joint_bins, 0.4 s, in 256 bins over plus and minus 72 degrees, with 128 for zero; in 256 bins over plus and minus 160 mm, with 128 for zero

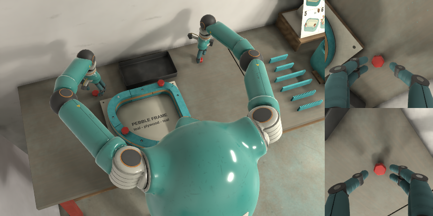R joints 80 43 -66 44 -96 82 -124, 621 -304 45, 0 1 -100, 77 -64 -1, 48, tips 0 -33 145, 12 32 147, -12 32 147. L joints 92 49 -97 63 -76 68 81, 586 259 44, 0 0 -100, 63 78 0, 48, tips 0 33 145, 12 -32 147, -12 -32 147. Torso joints 474. Base. Camera -313 289 1325, 47 -20 -86, -33 -94 4

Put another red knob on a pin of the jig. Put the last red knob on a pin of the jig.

126 124 127 122 128 125 125 96 128 128 128 128 128 128 128 128 128 125 125 128 125 127 126 127 97 128 128 128 128 128 128 128 128 128 128 128 128 128
